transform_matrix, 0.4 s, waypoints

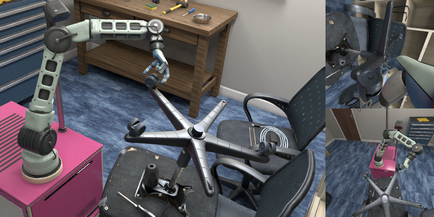R 660 269 1130, -5 -78 -62, 95 16 -27, 75, tips 13 -5 105, 20 83 106, 5 83 105, -9 34 54, -18 32 49. Camera 1363 -903 1864, -41 73 -55, 85 52 7
matrix: -0.315 0.948 -0.046 0.660 0.601 0.161 -0.783 0.269 -0.735 -0.274 -0.621 1.130; gripper: 0.075; thumb: 0.013 -0.005 0.105; index: 0.020 0.083 0.106; middle: 0.005 0.083 0.105; ring: -0.009 0.034 0.054; little: -0.018 0.032 0.049

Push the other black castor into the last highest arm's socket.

matrix: -0.325 0.944 -0.050 0.657 0.599 0.164 -0.784 0.265 -0.732 -0.285 -0.619 1.183; gripper: 0.074; ring: -0.009 0.034 0.055; little: -0.018 0.033 0.050
